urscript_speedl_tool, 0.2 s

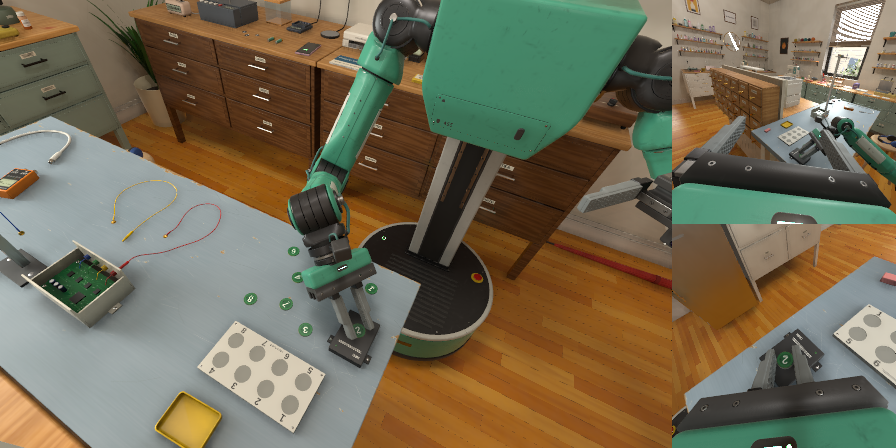R 64 508 243, 38 66 -65, -86 0 -51, 24. L 326 233 215, -96 7 -29, -28 9 96, 110. Camera 537, 4 73 68, 100 -5 0

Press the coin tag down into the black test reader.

speedl(in_tool([0.001, -0.001, 0.001, 0.00, 0.00, 0.00]), a=5) # right
rq_move(164) # right
speedl(in_tool([0.000, 0.000, 0.000, 0.00, 0.00, 0.00]), a=5) # left
rq_move(0) # left
